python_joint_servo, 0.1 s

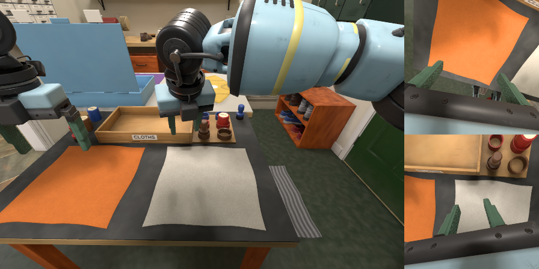R joints 147 11 -95 81 -86 82 -121, 600 5 943, 33 6 -94, 19 -98 0, 48. L joints 153 47 -101 94 109 -98 47, 541 272 953, 0 0 -100, 0 -100 0, 110. Torso joints 260. Base. Camera 245 -7 1176, 81 -7 -59, -9 -100 0
right.servo_j([2.574, 0.190, -1.663, 1.415, -1.499, 1.435, -2.105])
right.gripper.move(0.048)
left.servo_j([2.679, 0.812, -1.759, 1.637, 1.910, -1.713, 0.820])
left.gripper.move(0.110)
torso.move(0.260)
base.move(0.000, 0.000, 0.000)

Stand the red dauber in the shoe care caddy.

right.servo_j([2.572, 0.182, -1.664, 1.403, -1.499, 1.435, -2.110])
left.servo_j([2.675, 0.814, -1.760, 1.632, 1.908, -1.712, 0.812])
base.move(0.004, 0.006, 0.006)
